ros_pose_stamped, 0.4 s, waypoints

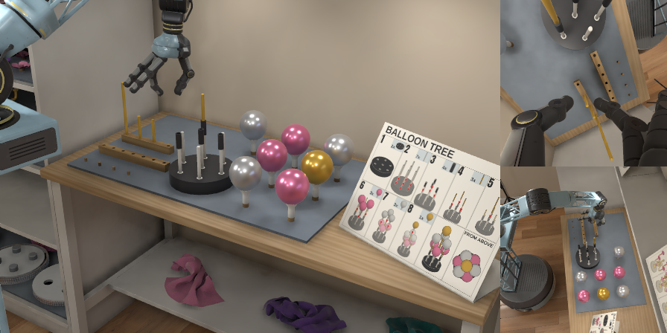R 753 195 239, -11 4 -99, -93 34 11, 36, tips 0 -30 176, 30 125 157, 0 29 178, -30 124 157. Camera -535 -1323 910, 67 61 -43, 68 -74 0
pose: {position: {x: 0.7530, y: 0.1948, z: 0.2391}, orientation: {x: 0.574, y: -0.817, z: -0.048, w: 0.030}}
gripper: {position: 0.0358}
thumb: {thumb_x: 0.0000, thumb_y: -0.0303, thumb_z: 0.1757}
index: {index_x: 0.0303, index_y: 0.1247, index_z: 0.1570}
middle: {middle_x: 0.0000, middle_y: 0.0288, middle_z: 0.1779}
ring: {ring_x: -0.0303, ring_y: 0.1245, ring_z: 0.1572}

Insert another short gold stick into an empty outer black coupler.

pose: {position: {x: 0.7529, y: 0.2830, z: 0.1481}, orientation: {x: 0.574, y: -0.817, z: -0.044, w: 0.029}}
gripper: {position: 0.0364}
thumb: {thumb_x: 0.0000, thumb_y: -0.0313, thumb_z: 0.1758}
index: {index_x: 0.0303, index_y: 0.1248, index_z: 0.1569}
middle: {middle_x: 0.0000, middle_y: 0.0282, middle_z: 0.1778}
ring: {ring_x: -0.0303, ring_y: 0.1246, ring_z: 0.1575}
